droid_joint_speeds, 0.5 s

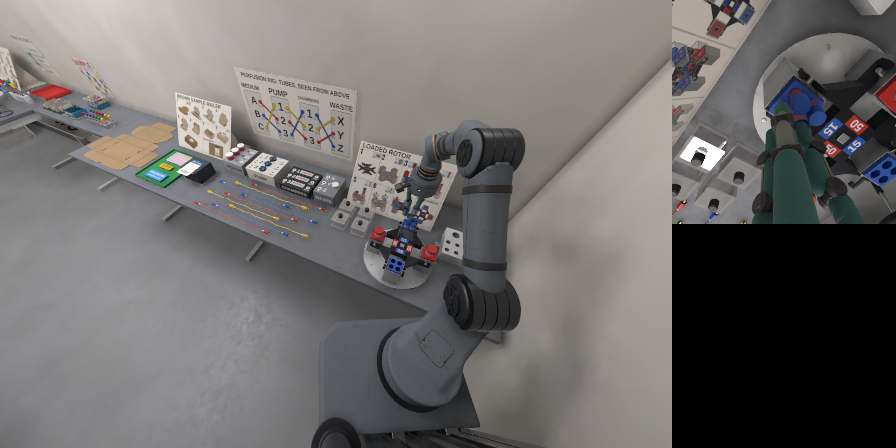R joints 54 -50 42 87 -15 60 15, 568 -153 957, -1 1 -100, -59 -81 0, 20. Torso joints 805. Base. Camera 15 165 1631, 61 -3 -79, -5 -100 0

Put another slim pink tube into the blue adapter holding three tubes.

[0.00, 0.00, 0.00, 0.00, 0.02, 0.00, -0.02, 0.73, 0.000, 0.000, 0.000, 0.000]
